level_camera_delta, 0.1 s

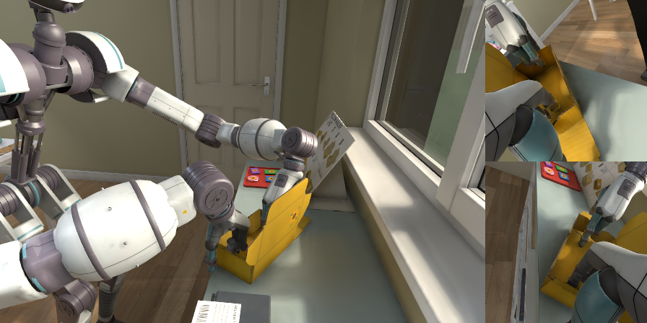R -35 502 566, -12 98 -14, 63 19 75, 35, tips 22 13 152, 23 84 154, 9 55 88. L 116 517 766, 11 98 14, 55 -18 82, 88, tips 22 14 152, 21 -136 150, 8 -54 92. Base. Camera 1346, 1 39 92, 100 -1 0

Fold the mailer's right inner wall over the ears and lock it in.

R500513498510500492499t500500500i501499500m500500500 L501514503508500496484t500500500i503523507m500500500 B500500500
